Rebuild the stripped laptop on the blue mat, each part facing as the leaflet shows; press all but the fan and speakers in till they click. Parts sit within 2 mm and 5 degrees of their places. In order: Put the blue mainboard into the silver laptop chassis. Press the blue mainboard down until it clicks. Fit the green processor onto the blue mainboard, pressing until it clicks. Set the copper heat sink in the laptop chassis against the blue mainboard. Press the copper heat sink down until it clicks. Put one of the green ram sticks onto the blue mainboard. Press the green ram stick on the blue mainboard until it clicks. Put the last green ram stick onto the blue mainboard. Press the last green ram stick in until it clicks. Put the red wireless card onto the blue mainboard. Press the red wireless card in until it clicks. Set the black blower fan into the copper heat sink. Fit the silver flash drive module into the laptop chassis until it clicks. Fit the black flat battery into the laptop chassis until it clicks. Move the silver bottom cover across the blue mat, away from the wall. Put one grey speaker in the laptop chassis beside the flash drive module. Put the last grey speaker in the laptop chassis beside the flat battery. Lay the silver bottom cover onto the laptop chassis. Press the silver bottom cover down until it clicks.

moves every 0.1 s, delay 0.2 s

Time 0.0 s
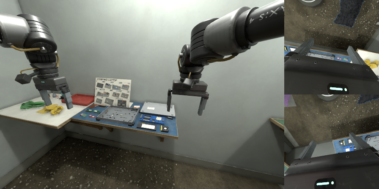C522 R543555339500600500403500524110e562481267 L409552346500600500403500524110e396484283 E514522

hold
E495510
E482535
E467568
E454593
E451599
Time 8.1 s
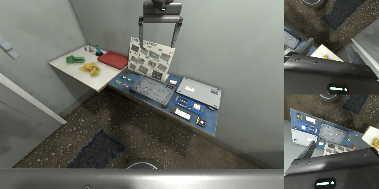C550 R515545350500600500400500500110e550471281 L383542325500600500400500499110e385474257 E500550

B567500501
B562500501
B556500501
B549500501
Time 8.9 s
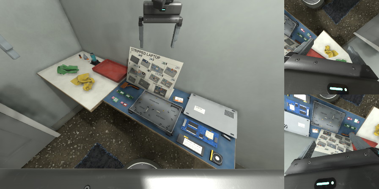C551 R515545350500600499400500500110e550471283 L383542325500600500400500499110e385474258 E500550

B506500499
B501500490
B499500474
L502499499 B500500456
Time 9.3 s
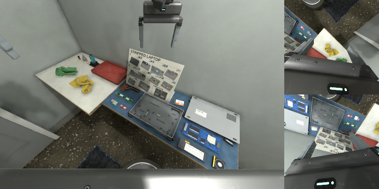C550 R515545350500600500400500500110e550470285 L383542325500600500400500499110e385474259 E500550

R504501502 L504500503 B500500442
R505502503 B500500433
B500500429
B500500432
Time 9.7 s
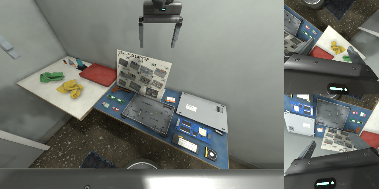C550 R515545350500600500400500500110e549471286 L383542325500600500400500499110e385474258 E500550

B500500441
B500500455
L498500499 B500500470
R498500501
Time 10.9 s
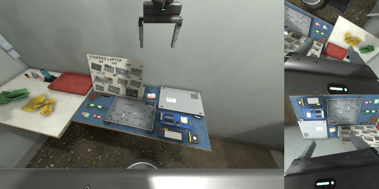C550 R515545350500600500400500500110e550471285 L383542325500600500400500499110e385474260 E500550

L493501495501500500500
L489501492502500500500
L484502489503500500500
L479504486504500500500
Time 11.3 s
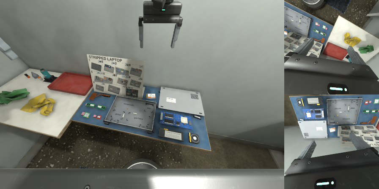C550 R515545350500600500400500500110e550471285 L381543324500600501400500499110e385474259 E500550

L476507484504501500500
L474510482505501500500
L473513481505501500500
L474517480505502500500e469524471
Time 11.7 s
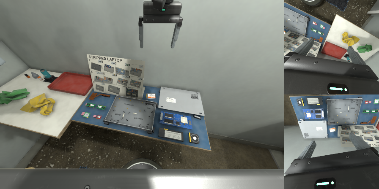C550 R515545350500600500400500500110e550471285 L373545318500600506400500500110e378477252 E500550

L475521480506503499500e468530470
L477526481506504499500e467535470
L479531483506505499500e469539472
L483536486506505498500
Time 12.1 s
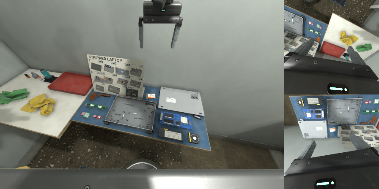C550 R515545350500600500400500500110e550470285 L363552310502599514400501503110e366486240 E500550

L488541489506504496500
L494545494505503495500
L500550498503502493500
L507553502502500490500
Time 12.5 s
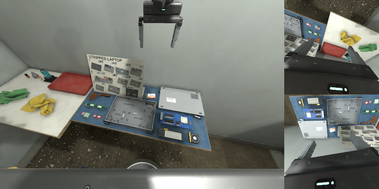C550 R515545350500600500400500500110e550471285 L356567305507597522401505510110e354504229 E500550

L514555505500498488500e481555503
L521555508499497487500e485553510
L527553511497498488500e488548515
L533550514496499488500e492542522
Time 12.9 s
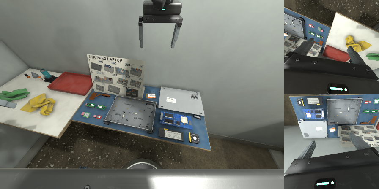C550 R515545350500600500400500500110e551471285 L360588306520595525402519510110e345525228 E500550

L539547516496501489500e495541528
L543543518496503491500
L546538518496504493500
Re500499500 L547534518495505494500e503526540
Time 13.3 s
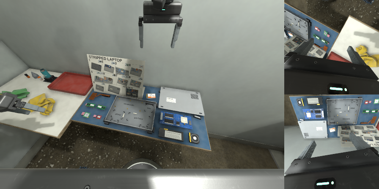C550 R515545350500600500400500500110e550470285 L373608312535591520406534508110e341543236 E500550

L547529517495506496500e505519543
L547524518496508498500e508513547
L546522516496508501500e511508547
L538518513496508503500e512500545
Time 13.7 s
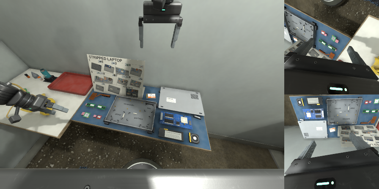C550 R515545350500600500400500500110e551471285 L391621319543589511410542512110e342554251 E500550

L532514511497507505500e513493543
L526511509497507506500e515489539
L521508508498506508500e516484537
L514506508499506509500e517481533
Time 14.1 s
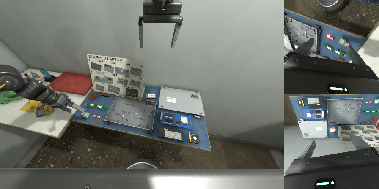C550 R515544350500600500400500500110e550471285 L406628325540592502410538520110e347555269 E500550

L509503508499505510500e517477531
L503502507499504510500e517476527
L499500507500504511500e517476524
L495498507501503511500e515476519
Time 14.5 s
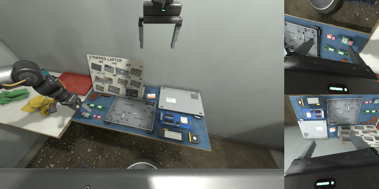C550 R515545350500600500400500500110e550470285 L411630328528596498407528526110e353548283 E500550

L492497506501502510500e515476516
L490496506501501509500e513476512
L489495505501501509500e512478510
L490495505501501508500e510482508
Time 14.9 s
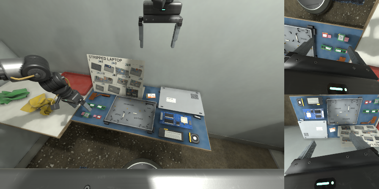C550 R515545350500600500400500500110e550471285 L409630331514599498406514530110e359538291 E500550

L490495504501500507500e510483507
L492496504501500506500e507487505
L493496503501500505500e505490503
L495497502501500503500e504493502
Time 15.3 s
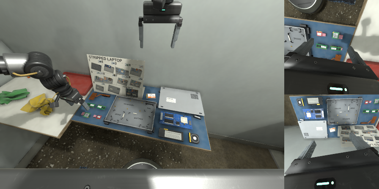C550 R515545350500600500400500500110e550471285 L405628333504600499405504530110e364531295 E500550

hold
hold
hold
R503506498500506500500
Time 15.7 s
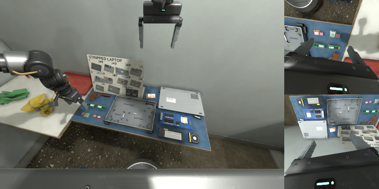C550 R515545350500600500400500500110e550471285 L403627333500600500405500530110e365528295 E500550

R508513497500513500493
R516527494500525500500
R523538492501537500489e533507516
R528548489501546500500e549517529
R531552488501550500494e559530539 L501499500
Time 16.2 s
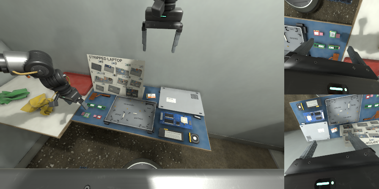C550 R518550349500600500401500517103e554471287 L403627333500600500405500530110e365528295 E500550

R533553488501552500500e556534537
R533554488501553501494e547533529
R531554488501553501500e539530522
R530553487501552501494e534531520
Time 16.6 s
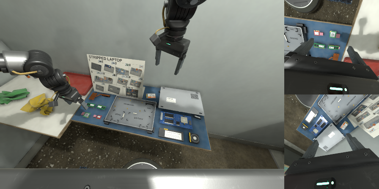C550 R529570344500600501433499574091e575480300 L403627333500600500405500530110e365527295 E500550

R530554487501553501500e532533519
R531555487501553501494e536542520
R532555488501553501500e536546519
R532554488501552502493e534544514
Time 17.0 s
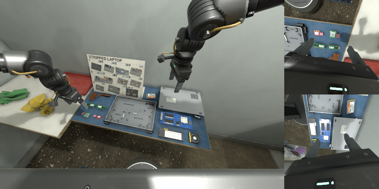C550 R542591340500600502499498600079e590493309 L403627333500600500405500530110e365527295 E500550

R531553488501553502500e532547511
R531554487501553502494e532553509
R531553487501552501500e533552505
R531553488501552502495e533555500
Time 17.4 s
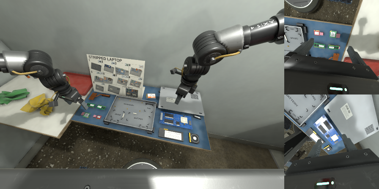C550 R554613335500600503566497575066e603511315 L403627333500600500405500530110e365527295 E500550

R529551488501550502500e529552497
R526546490501545502500
R520538492501533501500
R513530494501521500500
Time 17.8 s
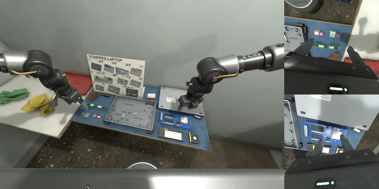C550 R566634330500600504599499514055e616533315 L403627333500600500405500530110e365527295 E500550

R505520498501510500500
R501513500
R500507500
hold
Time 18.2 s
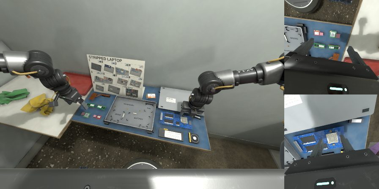C550 R572647328501600505598500480055e620544314 L403627333500600500405500530110e365528295 E500550

hold
hold
R500501500
R500503500
R500508501e501512500
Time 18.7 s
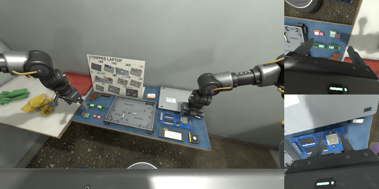C550 R572649328501600505598500480055e621545314 L403627333500600500405500530110e365528295 E500550

R500511501e502518500
R500513501500501500500
R500512501
R500509501
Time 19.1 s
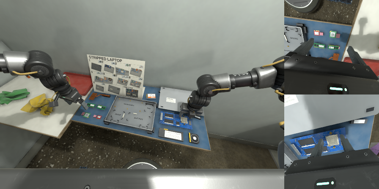C550 R572652328501600505598500480055e621549314 L403627333500600500405500530110e365528295 E500550

R500506500
hold
hold
R500500500
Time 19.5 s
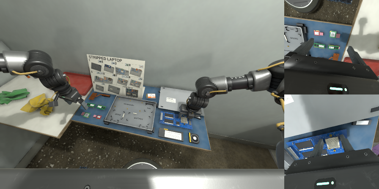C550 R572655329501600505598500479055e621552314 L403627333500600500405500530110e365527295 E500550

R500500500500500500476
hold
hold
hold
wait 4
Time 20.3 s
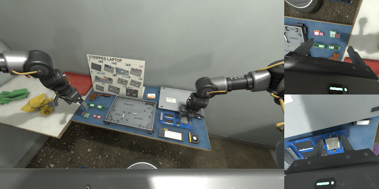C550 R572656329501600505598500479054e621552314 L403627333500600500405500530110e365527295 E500550

hold
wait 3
R500493500
R499486500
R496475501
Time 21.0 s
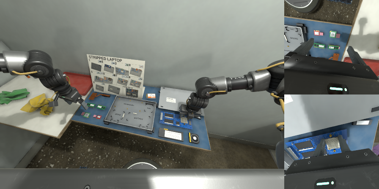C550 R572656329501600505598500479043e621552314 L403627333500600500405500530110e365527295 E500550

R492471503
R480475507
R467487512e470488519
R453495518
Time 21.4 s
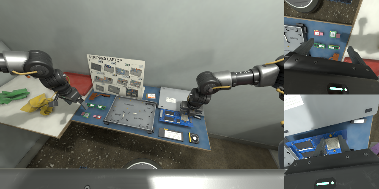C550 R570646329501600505598500479043e621547314 L403627333500600500405500530110e365527295 E500550

R444498523
R438499523
R438499523
R439499522
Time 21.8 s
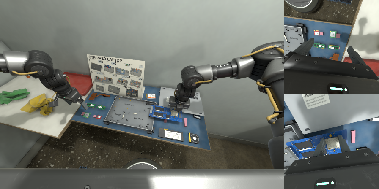C550 R551645336502600504598499479043e605544323 L403627333500600500405500530110e365528295 E500550

R439499523e439503513
R439499523e438502509
R439499524e438502505
R438499523
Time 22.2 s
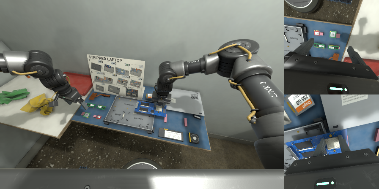C550 R527644346502600504598499479043e581546331 L403627333500600500405500530110e365527295 E500550

R440499522
R445499521
R452501519
R465507514
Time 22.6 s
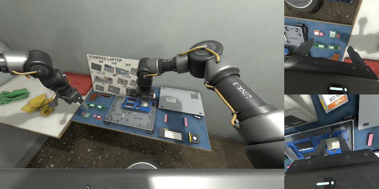C550 R502644354502600504598499479043e555548331 L403627333500600500405500530110e365527295 E500550

R478512509
R491515504
R498514501
R501509500
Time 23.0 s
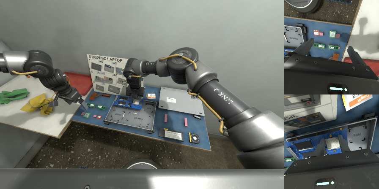C550 R490647359501600504598500479043e537552327 L403627333500600500405500530110e366527295 E500550

hold
R500500500
hold
hold
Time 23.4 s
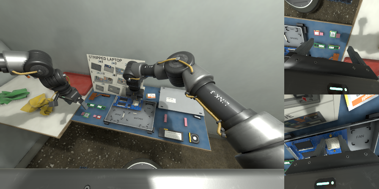C550 R489651359501600505598500479043e535555327 L403627333500600500405500530110e365527295 E500550

R501502500
R501504500
R500507500
R500508500500499501500
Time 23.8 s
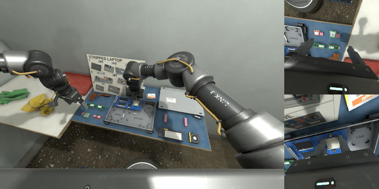C550 R489651360501600505598500479043e535555327 L403627333500600500405500530110e365527295 E500550

R500508499
R501506500
R500504500
R500503500
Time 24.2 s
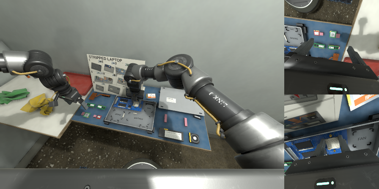C550 R489654360501600505598500480043e536557327 L403627333500600500405500530110e365527295 E500550

hold
hold
R500500500500500500510
R500499500500500500508
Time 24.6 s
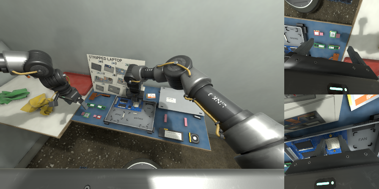C550 R489655360501600505598500480043e535558327 L403627333500600500405500530110e365527295 E500550

R500496500
R500494500
R500494500
R498496499500500501481
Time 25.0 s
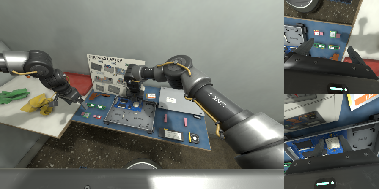C550 R489654360501600505598500480051e535558326 L403627333500600500405500530110e365527295 E500550

R490497498500500504500
R482499498499500507473
R475500497499500509500
R473500497499500510483
